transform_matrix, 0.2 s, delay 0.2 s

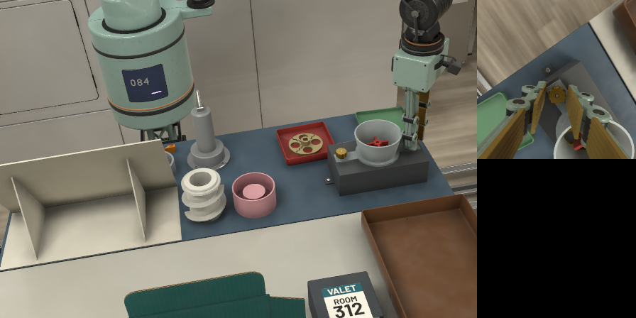R 676 651 102, 0 0 -100, 74 -67 0, 34. Camera 1817 169 1037, -78 4 -63, 13 99 -10
matrix: 0.671 0.742 0.005 0.676 0.742 -0.671 -0.002 0.651 0.002 0.005 -1.000 0.102; gripper: 0.034

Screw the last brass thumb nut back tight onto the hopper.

matrix: 0.174 0.985 0.006 0.677 0.985 -0.174 0.001 0.651 0.002 0.005 -1.000 0.102; gripper: 0.040
